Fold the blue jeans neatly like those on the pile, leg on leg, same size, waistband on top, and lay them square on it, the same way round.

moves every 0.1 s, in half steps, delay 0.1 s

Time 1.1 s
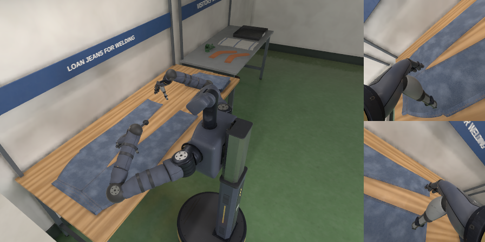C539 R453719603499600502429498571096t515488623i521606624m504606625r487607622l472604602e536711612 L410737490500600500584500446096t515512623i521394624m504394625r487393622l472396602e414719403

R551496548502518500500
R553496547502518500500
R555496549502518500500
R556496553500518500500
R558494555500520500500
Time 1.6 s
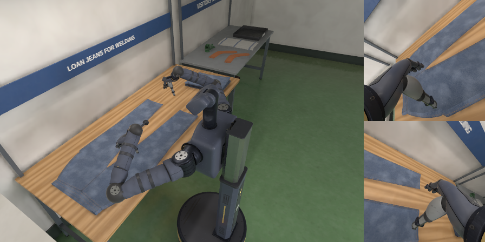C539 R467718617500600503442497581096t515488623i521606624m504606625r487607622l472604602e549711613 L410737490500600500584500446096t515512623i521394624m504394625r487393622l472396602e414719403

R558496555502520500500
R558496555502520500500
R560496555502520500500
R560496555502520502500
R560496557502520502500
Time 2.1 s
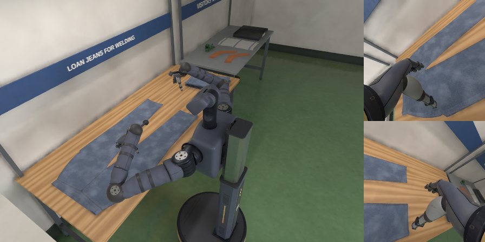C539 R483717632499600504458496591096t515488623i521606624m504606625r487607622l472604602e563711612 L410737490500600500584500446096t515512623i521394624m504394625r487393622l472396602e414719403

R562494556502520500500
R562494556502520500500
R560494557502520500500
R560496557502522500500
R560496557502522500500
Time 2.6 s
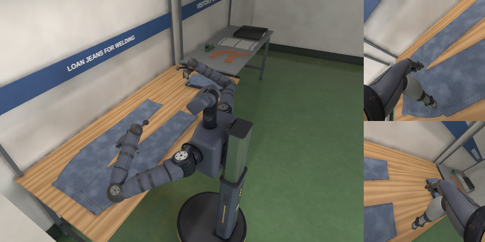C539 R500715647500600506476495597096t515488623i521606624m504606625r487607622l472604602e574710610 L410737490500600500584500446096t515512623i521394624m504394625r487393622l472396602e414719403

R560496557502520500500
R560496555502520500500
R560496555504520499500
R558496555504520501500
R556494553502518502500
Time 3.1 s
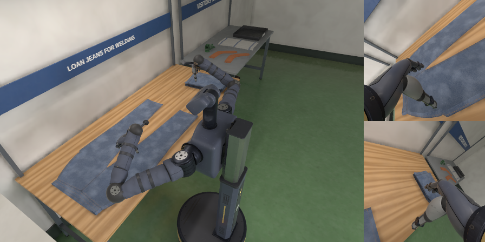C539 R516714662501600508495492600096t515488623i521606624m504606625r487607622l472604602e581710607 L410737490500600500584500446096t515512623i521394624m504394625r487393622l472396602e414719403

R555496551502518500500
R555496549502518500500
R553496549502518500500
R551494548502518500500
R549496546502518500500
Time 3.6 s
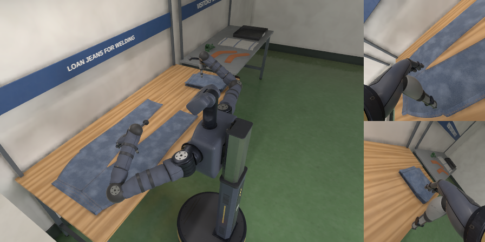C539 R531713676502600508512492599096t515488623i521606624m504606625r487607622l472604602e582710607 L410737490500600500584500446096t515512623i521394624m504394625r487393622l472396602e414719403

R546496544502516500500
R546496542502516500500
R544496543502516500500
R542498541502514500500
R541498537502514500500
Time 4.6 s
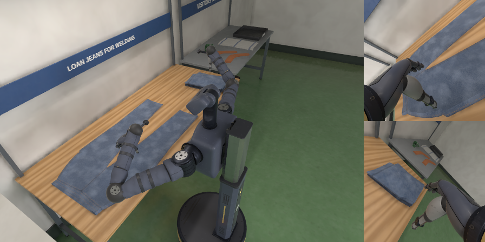C539 R551712694504600509535490593096t515488623i521606624m504606625r487607622l472604602e577709609 L410737490500600500584500446096t515512623i521394624m504394625r487393622l472396602e414719403

hold
hold
hold
B501500500
B510500500
B524500500
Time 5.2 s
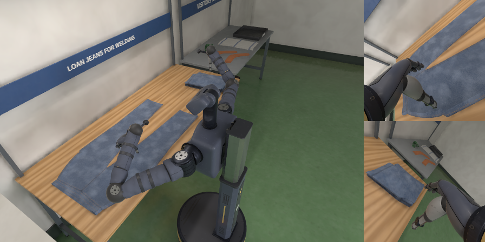C539 R550711695503599510535490593096t515488623i521606624m504606625r487607622l472604602e576709609 L409737491500600500584500446096t515512623i521394624m504394625r487393622l472396602e413719404

B539500500
B549500499
B555500499
B554500499
B548500500
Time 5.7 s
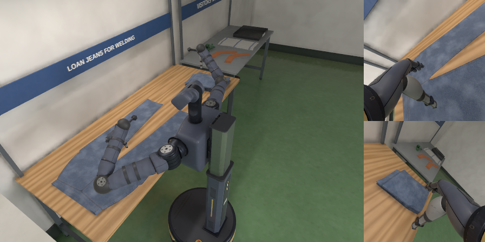C539 R528712709504599509535490593096t515488623i521606624m504606625r487607622l472604602e555709623 L387738505500600500584500446096t515512623i521394624m504394625r487393622l472396602e391719418

B536500500
B521500500
hold
hold
hold
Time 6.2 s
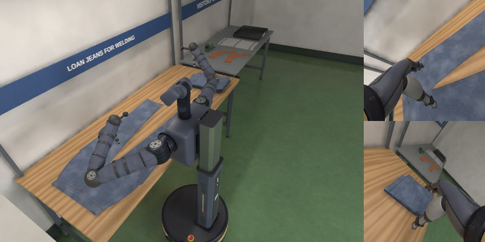C539 R520712714504599509535490593096t515488623i521606624m504606625r487607622l472604602e546709629 L378737511500600500584500446096t515512623i521394624m504394625r487393622l472396602e383719423

hold
hold
hold
hold
hold
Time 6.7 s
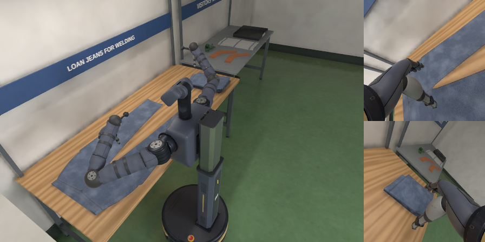C539 R520712714504599509535490593096t515488623i521606624m504606625r487607622l472604602e546709628 L378737511500600500584500446096t515512623i521394624m504394625r487393622l472396602e383719423

hold
hold
R498500500
R494500501500500502500
R484502502501498506500
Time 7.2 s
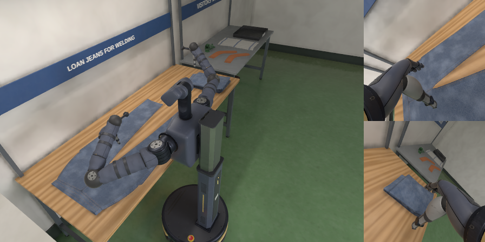C539 R520712714503599509535490593096t515488623i521606624m504606625r487607622l472604602e546709629 L378737511500600500584500446096t515512623i521394624m504394625r487393622l472396602e383719423

R470506504502498512500
R456508504502496518500
R442510504501496524500
R430512503500496528500
R418514503499496534500
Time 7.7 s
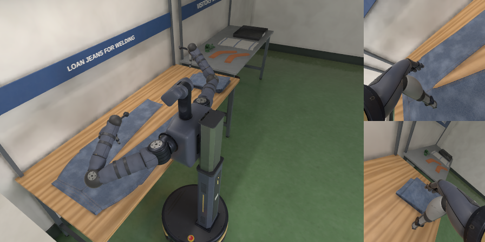C539 R506714716485598510533495594096t515488623i521606624m504606625r487607622l472604602e543710629 L378737510500600500584500446096t515512623i521394624m504394625r487393622l472396602e383719423

R405514499497496541500
R394514494494496547500
R385512487491496552500
R379510482486498558500
R372508475478502563500
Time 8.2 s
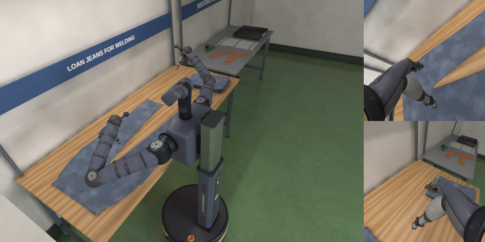C539 R475717713443582503528516595096t515488623i521606624m504606625r487607622l472604602e538713631 L378737511500600500584500446096t515512623i521394624m504394625r487393622l472396602e383719423

R369504469471504568500
R370498463463504574500e478522503
R375492458454506575500e476526501
R383488457442510576500e472528502
R391484458432512580500e474536499
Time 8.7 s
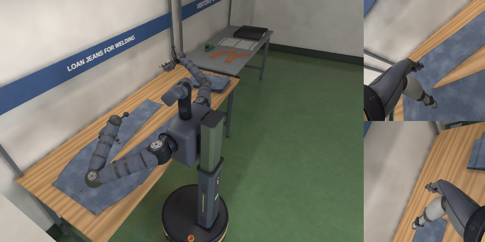C539 R439714702405527487507563578096t515488623i521606624m504606625r487607622l472604602e530720632 L378737510500600500584500446096t515512623i521394624m504394625r487393622l472396602e383719423

R404482462422512579500e475538497
R421482470413512576500e477540495
R439480480405512575500e477544493
R454482488399510574500e479548491
R467490496392506571500e483544490
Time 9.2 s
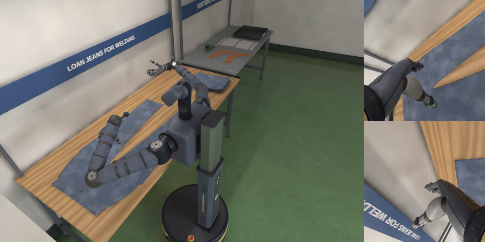C539 R419706696412453510454588511096t515488623i521606624m504606625r487607622l472604602e523731631 L378737511500600500584500446096t515512623i521394624m504394625r487393622l472396602e383719423

R483498508388504568500
R494510519384502566500
R503526526382502566500e490550483
R510544531380500565500e494548483
R516556532377498563500e495546480
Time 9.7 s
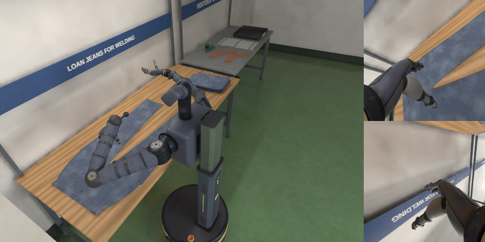C539 R419711704447454571416516448096t515488623i521606624m504606625r487607622l472604602e520743627 L378738511500600500584500446096t515512623i521394624m504394625r487393622l472396602e383719423

R518566532379496563500e497546478
R522572527385496560500e499542480
R521576523391498557500e502538482
R519574522396500554500e502530484
R517574522401502548500
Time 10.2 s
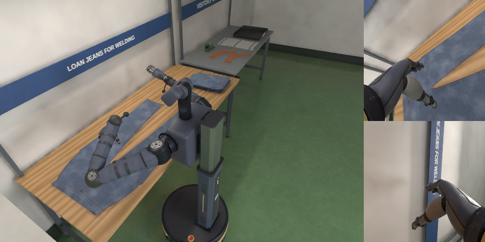C539 R425733712453518586436426481096t515488623i521606624m504606625r487607622l472604602e520753622 L378738511500600500584500446096t515512623i521394624m504394625r487393622l472396602e383719423

R515574522408506537500
R515572524414510524500
R516570526421512511500e496478513
R517566522427512500500e492470515
R518564512430510491500
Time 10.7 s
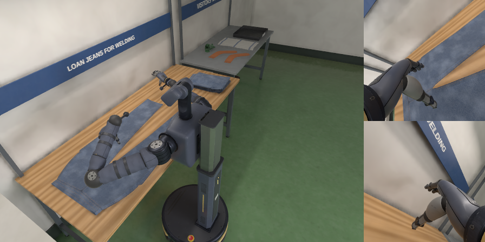C539 R429754717452568556453426549096t515488623i521606624m504606625r487607622l472604602e520750624 L378737511500600500584500446096t515512623i521394624m504394625r487393622l472396602e383719423

R516556498434506487500
R505546477439502484500e489458520
R486536457447494481500e480460517
R464524442461488477500e465466513
R445512433474482475500e457466510
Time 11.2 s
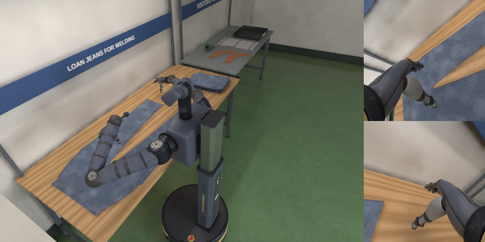C539 R428767708465593513444468576096t515488623i521606624m504606625r487607622l472604602e515740628 L379737511500600500584500446096t515512623i521394624m504394625r487393622l472396602e383719423

R439502436485480476500e452466506
R444492441493480477500e454470504
R450488446495480478500e456470502
R459486453497482478500e460468501
R466484460498484482500e464470501
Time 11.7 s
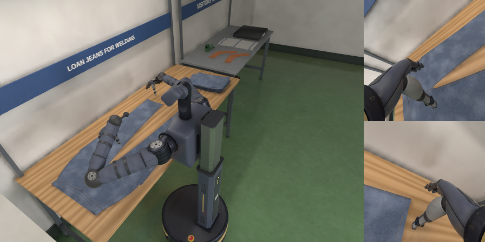C539 R414766692485599501426489566096t515488623i521606624m504606625r487607622l472604602e503731629 L378737511500600500584500446096t515512623i521394624m504394625r487393622l472396602e383719423

R475484465500488484500e472476500
R482484470500490486500e478480499
R485486476500492488500e482480498
R488488483501494490500
R492490487501494494500
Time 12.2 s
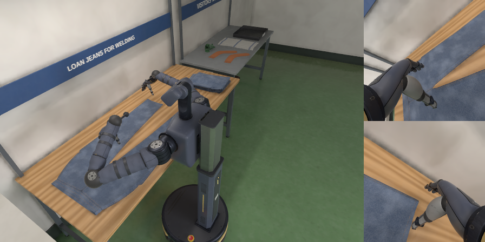C539 R410762685498600500420498560096t515488623i521606624m504606625r487607622l472604602e497726629 L378737510500600500584500446096t515512623i521394624m504394625r487393622l472396602e383719423

R497496492499496496500
R499498496500498498500
hold
hold
L483506492t500497501i500503501m500503500r500503500l500502501
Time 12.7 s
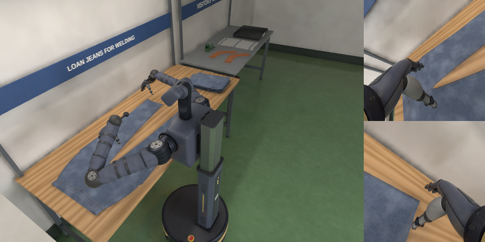C539 R409762684500600500418500558096t515488623i521606624m504606625r487607622l472604602e496725629 L378737511500600500584500446096t515512623i521394624m504394625r487393622l472396602e383719423

L464512487500498500500t500489501i500511501m500512500r500512500l500509504
L453516482500496500500t500488501i500511501m500512500r500512500l500508504
L451518482t500488500i500511500m500512500r500512500
L447518481500496500500t500489500i500510500m500511500r500511500l501507503
L445518481t500491501i500505500m500503500r500506500l501507503
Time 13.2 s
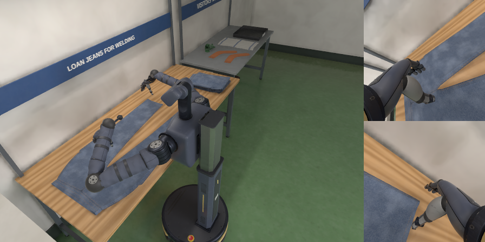C539 R409762684500600500418500558096t515488623i521606624m504606625r487607622l472604602e496725629 L366742506500600500586500448071t515496624i521410626m504410625r488410622l472405607e386720417

L443520479500496500500t500496500m500502500l500507502
L439522478500496502500t500494500i500502500m500502500r500501500
L436524476500496502500t501482498i500509500m500506499
L434524477500496500500t500498500i500502500m500501500
L432524477502496500500t500506500m500501500r500501500
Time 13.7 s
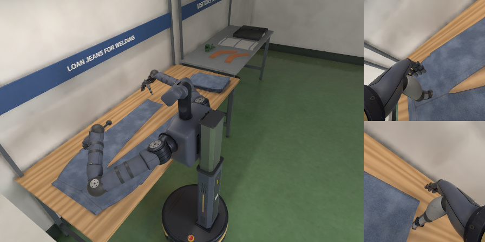C539 R409762684500600500418500558096t515488623i521606624m504606625r487607622l472604602e496725629 L350748500500600500587499451049t516481624i521418626m504416625r488413622l472412609e389722413

L430524475502496502500t499511500m500499500
L430524475500494502500
L432524475
L432524477500496500500
L430524475500494500500
